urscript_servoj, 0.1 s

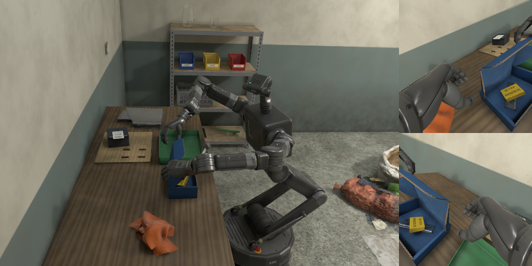R joints 128 24 -106 96 -112 44 -94, 606 42 158, 18 42 -89, 96 14 26, 42, tips 15 19 124, 21 75 125, 4 76 125, -12 76 122, -28 78 109. L joints -54 129 64 52 153 -63 -35, 656 350 164, 3 -44 -90, -85 46 -25, 42, tips 15 -18 124, 21 -75 126, 4 -75 126, -12 -76 122, -27 -78 110. Torso joints 169. Base. Camera 909 1479 967, -27 -85 -46, -96 28 4
servoj([2.2342, 0.4220, -1.8451, 1.6774, -1.9470, 0.7714, -1.6397]) # right
rq_move(144) # right
set_thumb([0.015, 0.019, 0.124]) # right
set_index([0.021, 0.075, 0.125]) # right
set_middle([0.004, 0.076, 0.125]) # right
set_ring([-0.012, 0.076, 0.122]) # right
set_little([-0.028, 0.078, 0.109]) # right
servoj([-0.9417, 2.2567, 1.1198, 0.9019, 2.6628, -1.0915, -0.6128]) # left
rq_move(143) # left
set_thumb([0.015, -0.018, 0.124]) # left
set_index([0.021, -0.075, 0.126]) # left
set_middle([0.004, -0.075, 0.126]) # left
set_ring([-0.012, -0.076, 0.122]) # left
set_little([-0.027, -0.078, 0.110]) # left
set_torso([0.169])
set_base([0.000, 0.000, 0.0000])

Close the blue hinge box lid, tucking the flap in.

servoj([2.2363, 0.4229, -1.8442, 1.6825, -1.9489, 0.7736, -1.6356]) # right
rq_move(142) # right
set_thumb([0.015, 0.018, 0.124]) # right
set_middle([0.004, 0.075, 0.125]) # right
set_little([-0.028, 0.077, 0.109]) # right
servoj([-0.9613, 2.2697, 1.1277, 0.8693, 2.6766, -1.1096, -0.6328]) # left
set_thumb([0.015, -0.019, 0.124]) # left
set_index([0.021, -0.075, 0.125]) # left
set_base([0.000, 0.000, 0.0002])
